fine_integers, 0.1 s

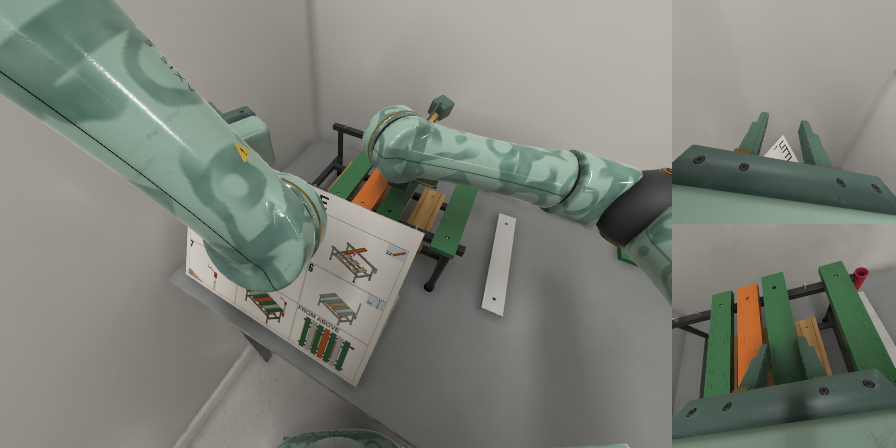R 568 -169 188, 59 -36 -72, -53 -85 -1, 39. L 460 164 376, 81 59 1, 58 -81 1, 43. Base. Camera 161 -3 540, 63 -3 -78, -4 -100 0
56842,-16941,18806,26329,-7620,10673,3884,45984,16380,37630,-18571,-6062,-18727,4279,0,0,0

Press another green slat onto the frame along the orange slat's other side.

56794,-16945,17847,26332,-7611,10676,2891,45973,16362,37634,-18571,-6064,-18727,4279,6,2,2
